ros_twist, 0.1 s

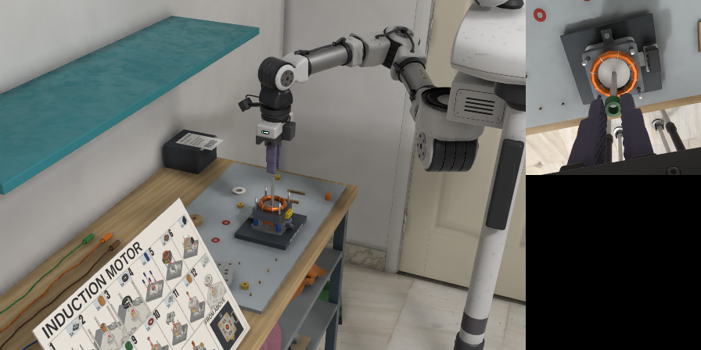R 621 10 1004, 0 1 -100, -1 -100 -1, 14. Base. Camera 102 1380 1733, 33 -83 -46, -93 -38 2

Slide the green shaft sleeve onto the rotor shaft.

twist: {linear: {x: -0.001, y: -0.004, z: -0.028}, angular: {x: 0.00, y: 0.00, z: 0.00}}
gripper: {position: 0.011}
cmd_vel: {linear: {x: 0.000, y: 0.000}, angular: {z: 0.00}}
